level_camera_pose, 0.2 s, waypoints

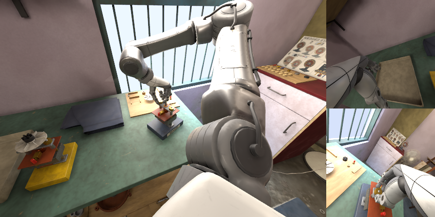R -12 343 492, 2 100 1, 91 -2 42, 15, tips 16 35 134, 26 67 135, 7 65 135, -11 44 64. L -599 222 117, 0 100 0, 81 0 -59, 104, tips 9 10 133, 25 -112 135, 6 -113 135, -11 -113 131. Base. Head -54 38. Camera 498, 0 62 78, 100 0 0
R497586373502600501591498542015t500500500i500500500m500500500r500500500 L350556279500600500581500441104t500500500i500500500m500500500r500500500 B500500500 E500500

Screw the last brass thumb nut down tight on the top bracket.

R497586374502600499600498491000t501515495i499494498m499494498r500501497
